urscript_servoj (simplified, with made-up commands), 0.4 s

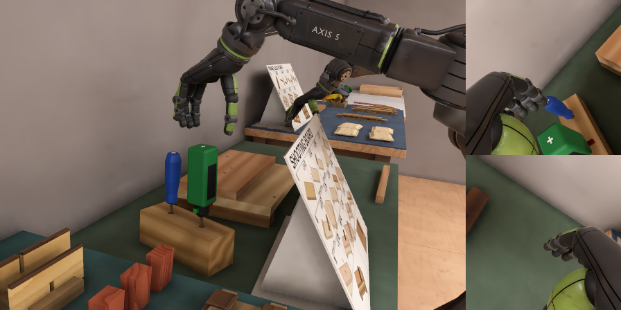R joints 80 79 -90 119 52 -64 68, 449 -363 146, -4 4 -100, 95 -30 -5, 96, tips 15 -12 123, 21 106 124, 4 106 125, -12 107 121, -29 104 102. L joints 84 55 -68 68 91 -70 -16, 605 374 266, -2 -2 -100, -90 44 1, 65, tips 15 -7 125, 21 -87 126, 4 -87 125, -13 -87 122, -28 -89 109. Torso joints 445. Base. Camera 435 1087 408, 17 -95 -26, -98 -19 7
right: servoj([1.3902, 1.3862, -1.5750, 2.0831, 0.9098, -1.1218, 1.1847])
right: rq_move(0)
right: set_thumb([0.015, -0.012, 0.123])
right: set_index([0.021, 0.106, 0.124])
right: set_middle([0.004, 0.106, 0.125])
right: set_ring([-0.012, 0.107, 0.121])
right: set_little([-0.029, 0.104, 0.102])
left: servoj([1.4729, 0.9645, -1.1899, 1.1806, 1.5933, -1.2142, -0.2794])
left: rq_move(83)
left: set_thumb([0.015, -0.007, 0.125])
left: set_index([0.021, -0.087, 0.126])
left: set_middle([0.004, -0.087, 0.125])
left: set_ring([-0.013, -0.087, 0.122])
left: set_little([-0.028, -0.089, 0.109])
set_torso([0.445])
set_base([0.000, 0.000, 0.0000])

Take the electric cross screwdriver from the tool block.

right: servoj([1.3585, 1.4986, -1.5836, 2.0872, 0.8799, -0.9863, 1.0381])
right: set_little([-0.028, 0.104, 0.103])
left: servoj([1.4678, 0.9589, -1.1852, 1.1526, 1.6012, -1.2045, -0.3376])
left: set_middle([0.004, -0.087, 0.126])
left: set_ring([-0.013, -0.088, 0.122])
left: set_little([-0.027, -0.089, 0.109])
set_base([0.000, 0.000, 0.0004])
